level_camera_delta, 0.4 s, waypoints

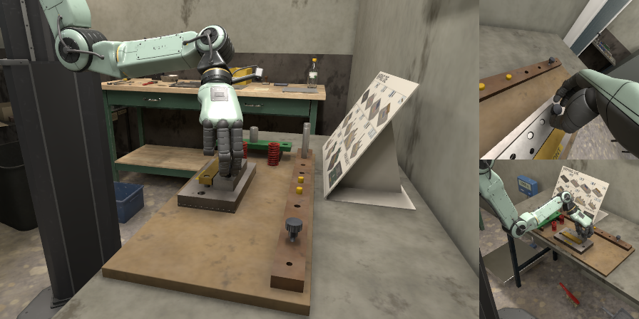R -21 224 615, 0 100 0, 11 0 -99, 31, tips 19 30 148, 31 80 150, 8 81 150, -13 48 77. Base. Camera 321, 0 33 94, 100 -2 0

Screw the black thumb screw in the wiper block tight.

R500500500500436499499t500499500i500500500m500500500r500501502 B500500500
